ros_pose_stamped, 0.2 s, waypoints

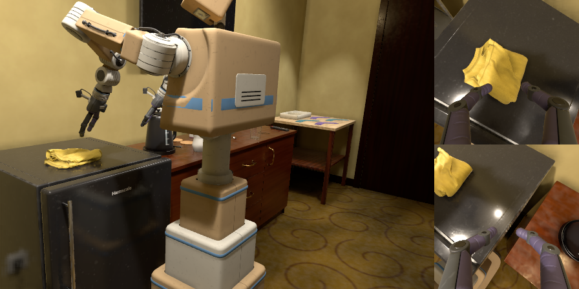R 478 -104 976, 44 30 -85, 56 -83 0, 33, tips 0 -25 146, 0 24 146. L 489 187 972, 41 13 -90, 53 -84 12, 50, tips 0 34 146, 0 -33 146. Base. Camera -649 954 1232, 55 -81 -22, -82 -57 5
right_pose: {position: {x: 0.4781, y: -0.1040, z: 0.9764}, orientation: {x: -0.919, y: -0.283, z: -0.263, w: 0.083}}
right_gripper: {position: 0.0326}
right_thumb: {thumb_x: 0.0000, thumb_y: -0.0248, thumb_z: 0.1459}
right_index: {index_x: 0.0000, index_y: 0.0244, index_z: 0.1465}
left_pose: {position: {x: 0.4888, y: 0.1874, z: 0.9717}, orientation: {x: -0.933, y: -0.283, z: -0.221, w: 0.001}}
left_gripper: {position: 0.0501}
left_thumb: {thumb_x: 0.0000, thumb_y: 0.0337, thumb_z: 0.1462}
left_index: {index_x: 0.0000, index_y: -0.0330, index_z: 0.1465}
base: {forward: 0.0000, left: 0.0000, turn_left: 0.000}

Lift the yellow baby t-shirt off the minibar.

right_pose: {position: {x: 0.4780, y: -0.1043, z: 0.9765}, orientation: {x: -0.918, y: -0.283, z: -0.263, w: 0.083}}
right_gripper: {position: 0.0323}
right_thumb: {thumb_x: 0.0000, thumb_y: -0.0249, thumb_z: 0.1459}
right_index: {index_x: 0.0000, index_y: 0.0242, index_z: 0.1464}
left_pose: {position: {x: 0.4841, y: 0.1781, z: 0.9712}, orientation: {x: -0.952, y: -0.207, z: -0.226, w: 0.009}}
left_thumb: {thumb_x: 0.0000, thumb_y: 0.0338, thumb_z: 0.1461}
left_index: {index_x: 0.0000, index_y: -0.0331, index_z: 0.1464}
base: {forward: 0.0000, left: -0.0002, turn_left: 0.000}
